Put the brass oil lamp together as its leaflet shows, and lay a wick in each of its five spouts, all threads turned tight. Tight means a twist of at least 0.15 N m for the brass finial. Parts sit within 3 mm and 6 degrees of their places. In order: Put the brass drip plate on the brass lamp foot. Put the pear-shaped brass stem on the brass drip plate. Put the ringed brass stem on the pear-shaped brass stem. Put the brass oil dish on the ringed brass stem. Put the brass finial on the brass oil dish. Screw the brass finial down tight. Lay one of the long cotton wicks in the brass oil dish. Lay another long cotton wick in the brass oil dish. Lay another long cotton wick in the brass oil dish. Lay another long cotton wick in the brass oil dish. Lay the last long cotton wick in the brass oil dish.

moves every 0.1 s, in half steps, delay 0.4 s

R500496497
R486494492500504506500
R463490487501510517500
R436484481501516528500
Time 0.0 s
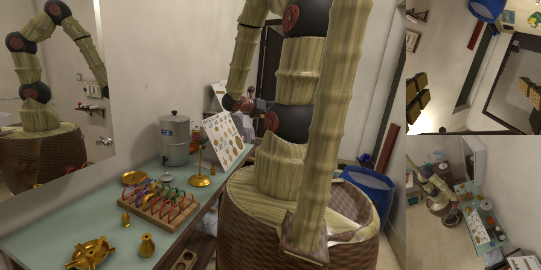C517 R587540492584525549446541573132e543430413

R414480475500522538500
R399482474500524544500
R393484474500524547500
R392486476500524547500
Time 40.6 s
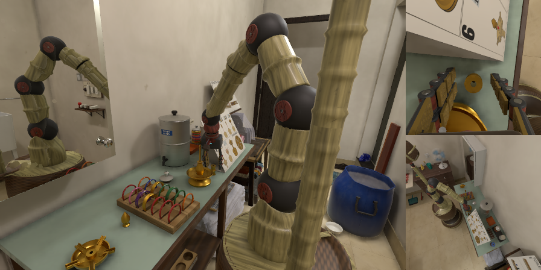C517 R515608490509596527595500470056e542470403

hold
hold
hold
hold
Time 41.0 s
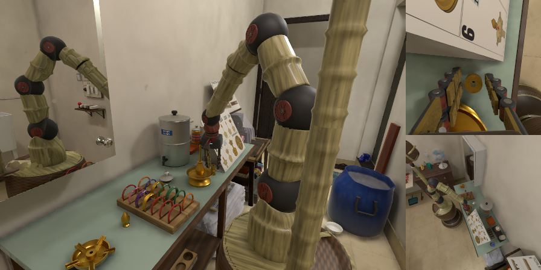C517 R515608490509596527595500470029e542470403

hold
hold
hold
hold
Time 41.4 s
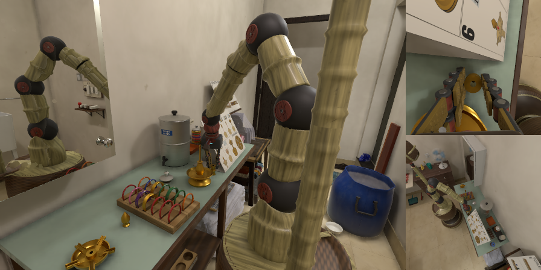C517 R515608490509596527595500470025e542470403

R501472499
R500446497500498500500
R497424494501488501500
R494418489500474500500
R488408481500462500500
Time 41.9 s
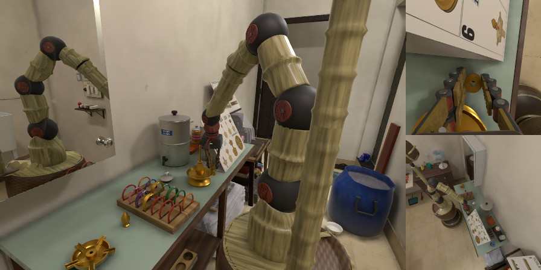C517 R515608490509596526595500470025e542470402

R479398475500454500500
R473392470499450501500
R472392466499448501500
R470396464499448501500
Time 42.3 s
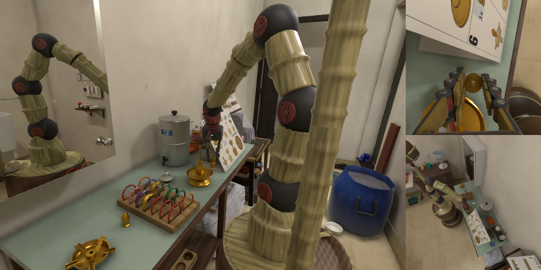C517 R513591488504596528599500485025e548465390

R469400463500450500500
R468412464500454500500
R468426464500460500500
R471454467499470501500
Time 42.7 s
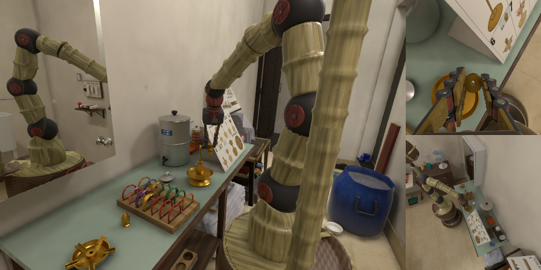C517 R508572482494596528599501517025e555462376

R478478471499480501500
R481498477499490501500
R485502481
R492502488
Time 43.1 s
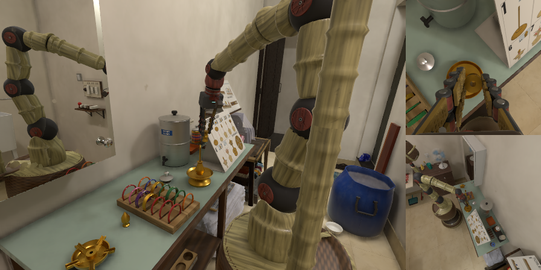C517 R501555474486596525588501548025e559462368

hold
R501496499
hold
hold
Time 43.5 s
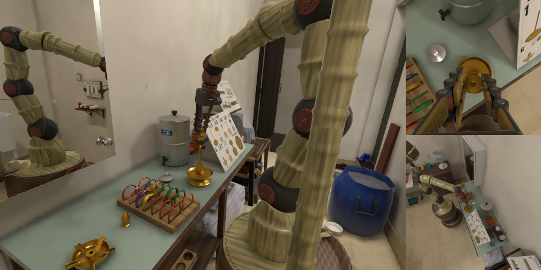C517 R497555471484596524586501552025e560462367

R501498499
R501504499
R501508499
R503508500
R503508500500500497500
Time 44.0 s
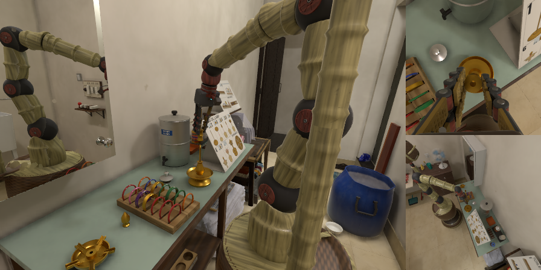C517 R497555470484596524586501552025e560462367

R503508500
R500508500
R501506499
R501506499
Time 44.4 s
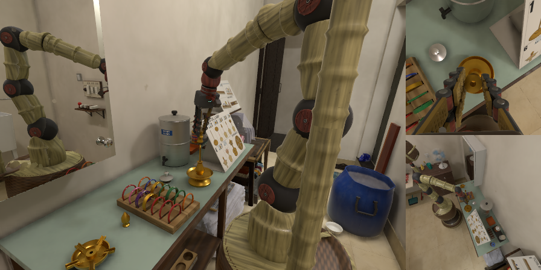C517 R497558471485596523586500552025e559462368

R501506499
R501506499
R503506500
R503506500
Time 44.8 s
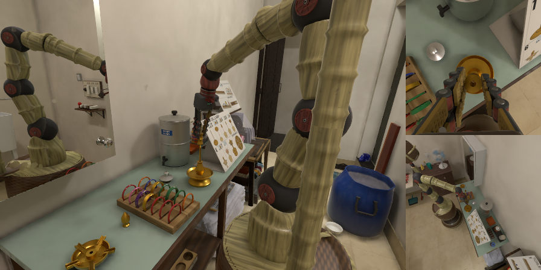C517 R497560471486596523586500552025e559462369

R501508499
R501506499
hold
hold
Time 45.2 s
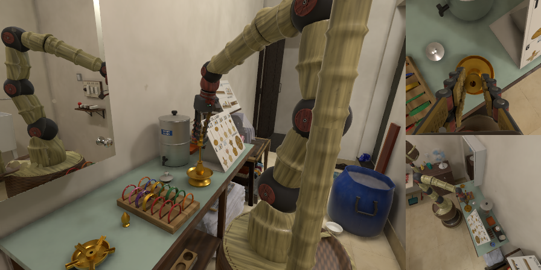C517 R497562471486596523586500552025e559462370

hold
R501516499
R501538499
R503556500
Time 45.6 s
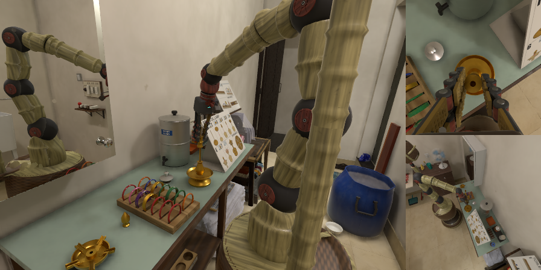C517 R497563471486596523586500552025e558462370

R501556501
R501552499
R500544500
R501532501
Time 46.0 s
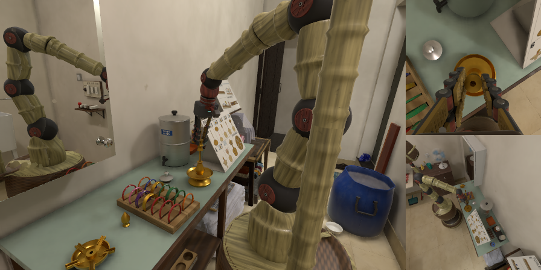C517 R497570471486596523586500552025e557462372

R501524501500500500531
R500510500
hold
hold
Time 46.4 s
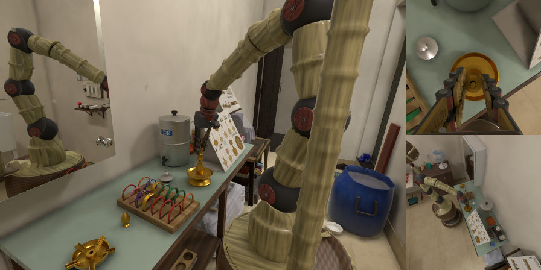C517 R498580470485596524586500552025e555463376

hold
hold
hold
hold
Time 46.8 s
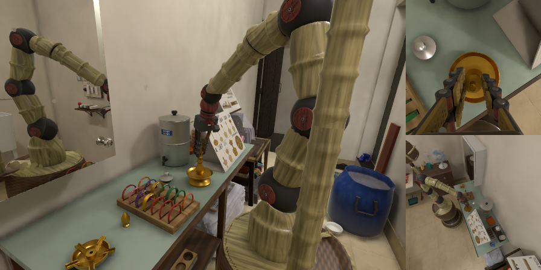C517 R497582471486596524586500552030e554463377

hold
hold
hold
hold
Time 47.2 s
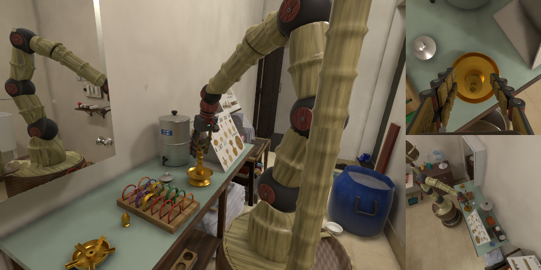C517 R497582471486596524586500552056e554463377

R507470493
R508446483
R494436456500498500500
R476452429500494500500
R456480412500486503500
R444506404502480504540
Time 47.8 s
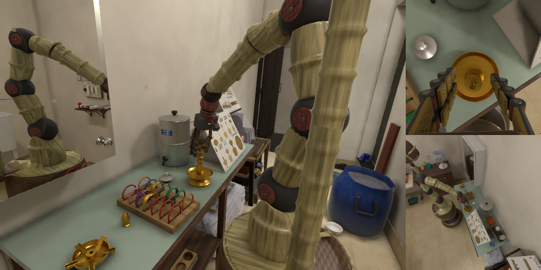C517 R498575468485596524585500552056e557463373

R440524403502476504540
R437528403500474506540
R439530405500474506540
R440530403500474506540
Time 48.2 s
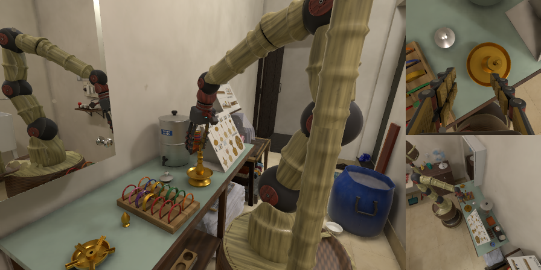C517 R490572453483596524581500559056e565463364

R439530402500474506540
R437530403500472506540
R437530403499472507540
R439530402499474507540
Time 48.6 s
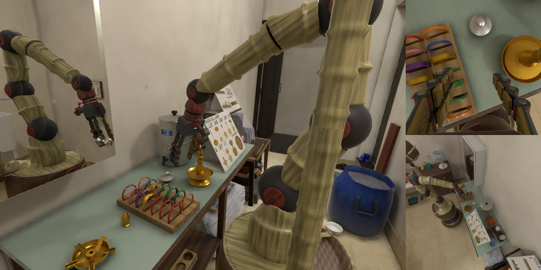C517 R477578433476595522569500572072e570465365

R439528402500474506534
R439530402499474504500
R437530403499472504500
R440530403499472507500
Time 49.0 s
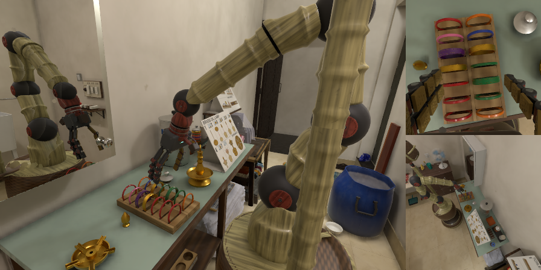C517 R464584413470593519555501583107e569465371

R440528403499474507500
R440528403500474506500
R441528404500474506500
R446528409500474506500
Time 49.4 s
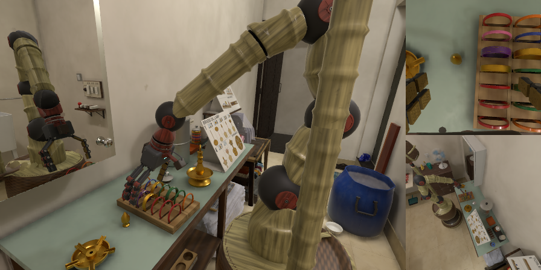C517 R451591394464592515539500592132e559465375

R452522420499478504500
R460518435499482504500
R470514453499486504500
R482510467497490503500
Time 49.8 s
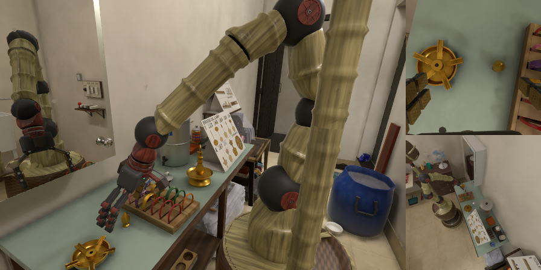C517 R438597375460591510523499597132e546467375

R492504482497494503500
hold
R503498500
hold
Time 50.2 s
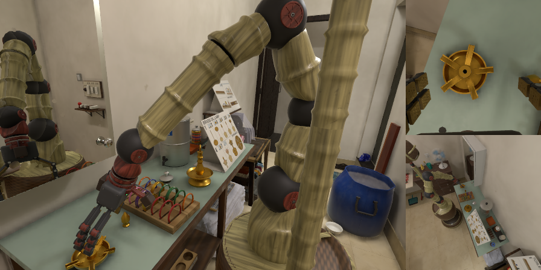C517 R431600363457590506513500599132e538468373

hold
hold
R496516502
R489532503
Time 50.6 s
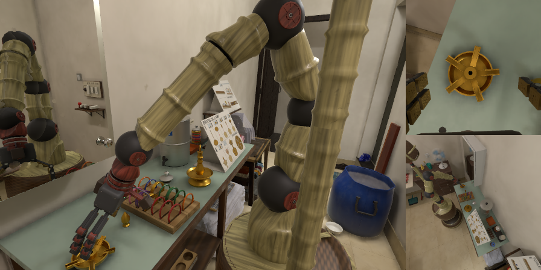C517 R431601363457590505512500599132e538468373

R482544505
R477542504500498500500
R480542504
R483538503
R489530503
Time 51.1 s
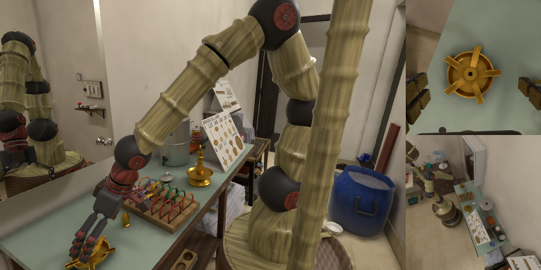C517 R429605363457590505512500599132e532471372

R493520502
R496508502
hold
hold
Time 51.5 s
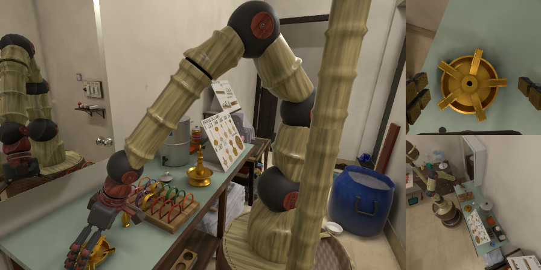C517 R424615364457590505511500599132e523475371

hold
hold
hold
hold
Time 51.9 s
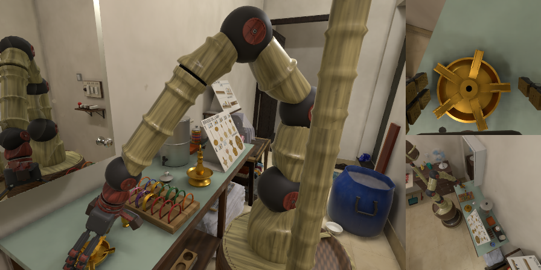C517 R423617364457590505511500599132e522476371

R503494503
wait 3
R501498499500500500466
hold
hold
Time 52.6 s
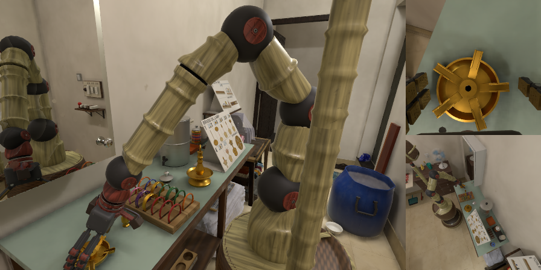C517 R423617364457590505511500599132e522476371

hold
hold
hold
hold
hold
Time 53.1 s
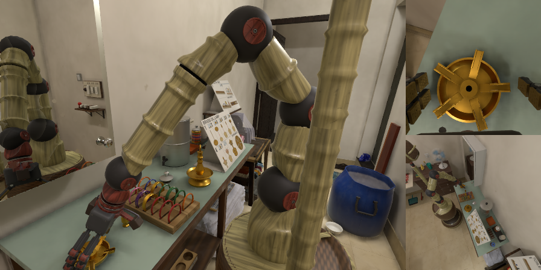C517 R423617364457590505511500599126e522476371

hold
hold
hold
hold
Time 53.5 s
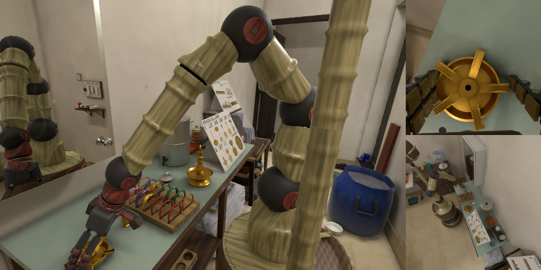C517 R423617364457590505511500599107e522476371

hold
hold
R501472501
R504446504
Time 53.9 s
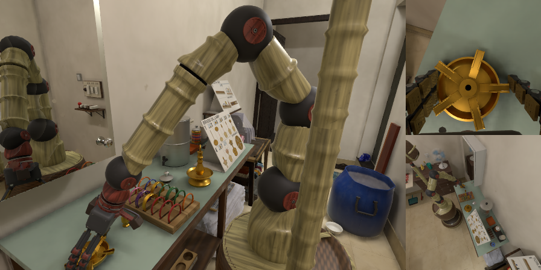C517 R423617364457590504511500599107e522476371

R513420518
R530414536
R542424558
R552440576
R558454587
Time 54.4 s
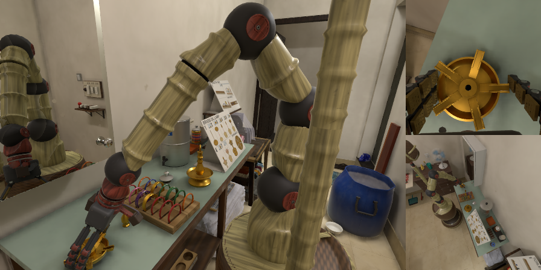C517 R424610364457590505511500599107e528471372

R560458588
R563462588
R561462590
R561462590503510500500
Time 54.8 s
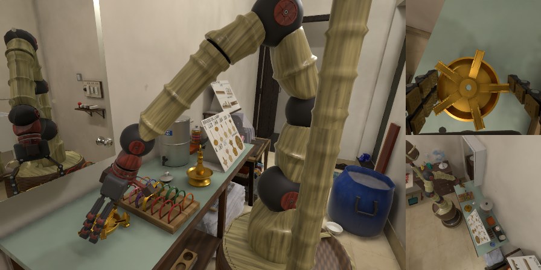C517 R434596379457590504511501599106e544465376

R560460591503516500500
R563462591501522499500
R563462591501522499500
R561462593501524499500
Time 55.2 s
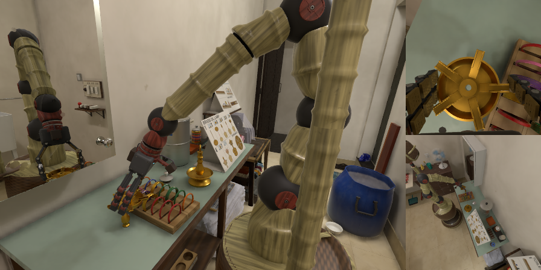C517 R445589395456590504511501599106e559464375

R561462593503524497500
R564464593503524497500
R564462593503524500500
R563462591503524500500
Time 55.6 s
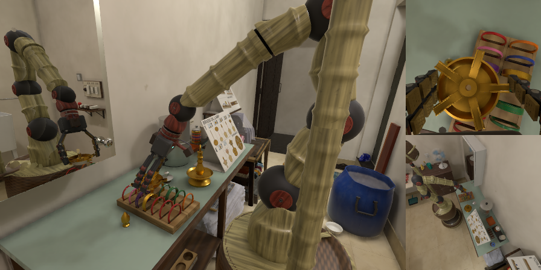C517 R457582413457590510525501597106e568464369

R563462591503524497500
R563462591503524497500
R564462593501524499500
R565462591501524499500
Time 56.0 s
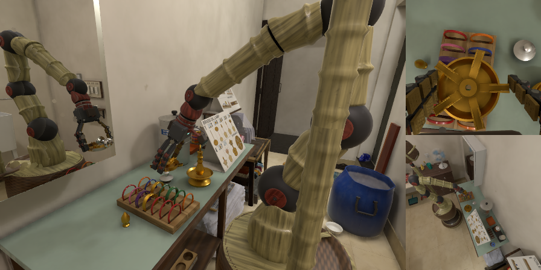C517 R469575431459590516540502592106e571465362

R564464590501524499500
R558470584503522497500
R554478577503520497500
R545490564503514500500
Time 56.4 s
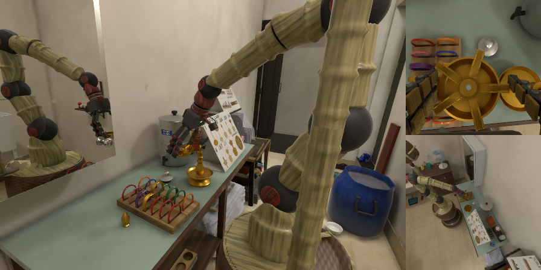C517 R483567452463590523556502583106e567464359

R536500550
R527508536
R521508525501502499500
R510504512
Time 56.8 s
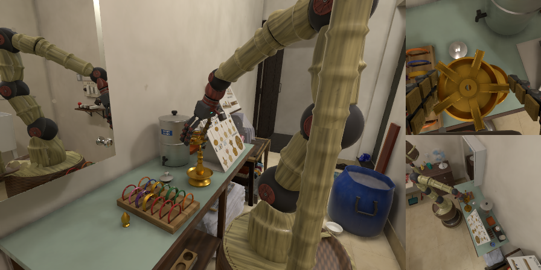C517 R493563466467590527565501576106e562463362

R504498504
hold
R503496497
hold
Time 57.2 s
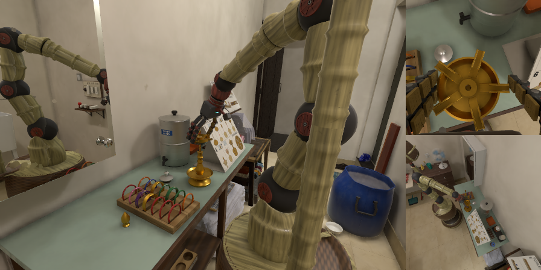C517 R498566473467590529567501575106e560463365

hold
hold
hold
hold
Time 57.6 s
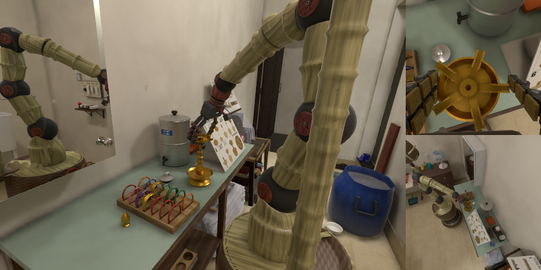C517 R498566473467590529567500574106e560463365

R501496499
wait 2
R501498499
R503502497
R503504497
R503504497
R501504499
R501504499
R501504499
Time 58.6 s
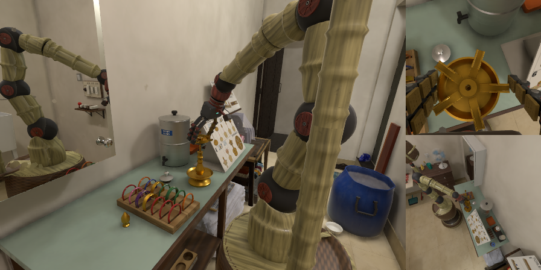C517 R498567473467590529567500574106e560463365

R501504499
R501506499
R501506499
R503506497
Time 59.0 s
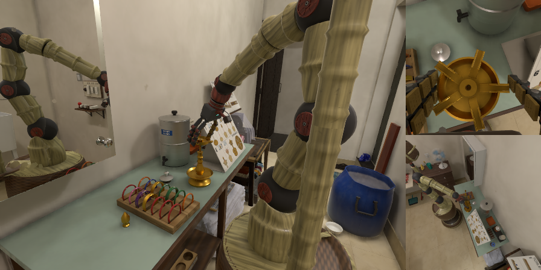C517 R498568473467590529567500574106e559463366

R503506500
R503502500
hold
hold
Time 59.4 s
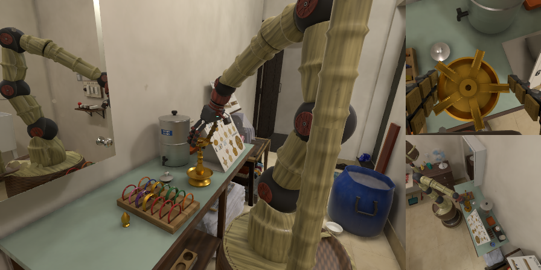C517 R498570473467590529567500574106e559463366

R501496499500498500500
hold
hold
hold
R503512497
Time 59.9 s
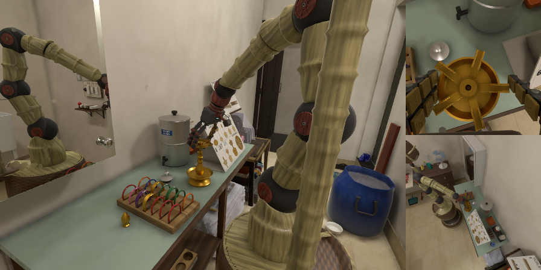C517 R498572473467590529567500575106e559463367

R503528497
R501530499
R501520501500500500526
R503508500
hold
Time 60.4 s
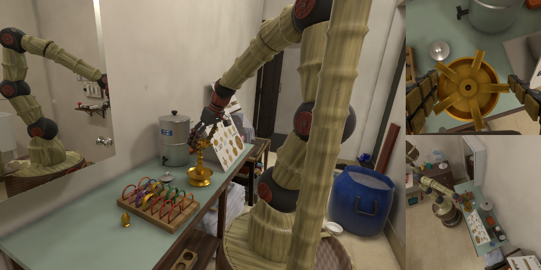C517 R498575472467590528566500575106e558463368

R501500499
hold
hold
hold
